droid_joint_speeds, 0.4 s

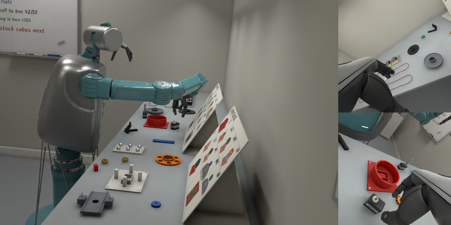R joints 102 12 -76 53 116 -93 -79, 577 -43 87, -1 0 -100, -54 84 0, 23, tips 15 20 124, 15 74 125, 6 44 74. L joints -61 78 138 113 105 -111 16, 311 481 313, 0 0 -100, -100 0 0, 96, tips 15 12 123, 21 -106 124, 4 -106 125. Torso joints 164. Base. Camera 77 -1732 533, 25 94 -24, 97 -24 7

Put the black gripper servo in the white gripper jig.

[-0.09, 0.05, 0.00, 0.14, -0.03, 0.07, 0.03, 0.76, 0.000, 0.000, 0.000, 0.000, 0.000, 0.000, 0.000, 0.000, 0.000, 0.00, 0.00, 0.00, 0.00, 0.00, 0.00, 0.00, 0.00, 0.000, 0.000, 0.000, 0.000, 0.000, 0.000, 0.000, 0.000, 0.000, 0.000, 0.000, 0.000, 0.000]
